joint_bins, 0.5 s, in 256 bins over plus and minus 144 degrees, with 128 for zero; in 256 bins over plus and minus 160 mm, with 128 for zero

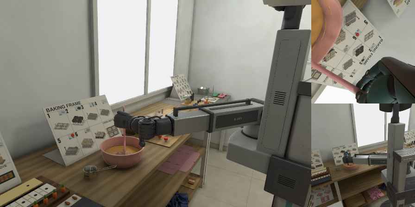R joints -66 88 158 -88 -74 5, 523 525 223, 71 -70 -8, 71 71 2, 3, tips 14 39 121, 23 57 122, 6 58 122, -8 29 65, -16 31 56. Torso joints 596. Base. Camera -259 1168 570, 65 -72 -25, -74 -68 4

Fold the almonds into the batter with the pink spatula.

128 128 128 128 128 128 0 128 128 128 128 128 128 128 128 128 128 128 128 128 128 128 128 128 128 128
